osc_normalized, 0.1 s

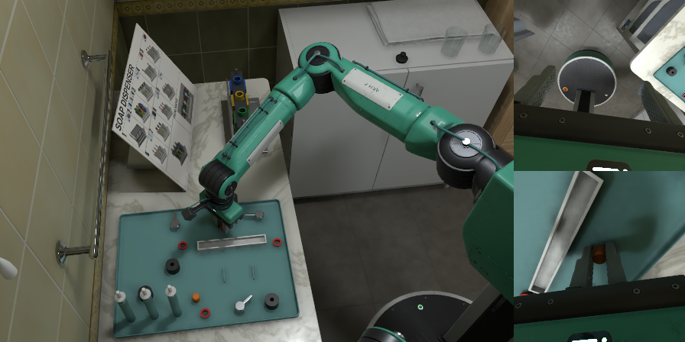R 474 -581 21, 1 0 -100, 22 -98 0, 17. L 578 -17 360, 0 0 -100, 0 -100 0, 110. Base. Camera 793 47 1175, -34 -50 -79, -83 56 0

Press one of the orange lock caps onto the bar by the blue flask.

[-0.003, -0.007, 0.071, 0.000, 0.000, 0.000, 0.86, 0.000, 0.000, 0.000, 0.000, 0.000, 0.000, -1.00, 0.000, 0.000, 0.000]
